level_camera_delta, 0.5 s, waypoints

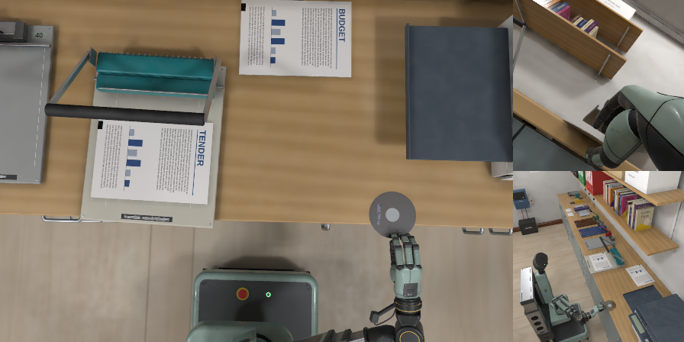R 342 1128 -50, -7 42 91, -3 -91 42, 30, tips 15 25 125, 21 70 125, 4 70 125, -13 69 122. Camera 1130, -1 99 12, 100 1 0

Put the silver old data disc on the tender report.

R498500522498500500483t500510500i500491500m500492500r500489500
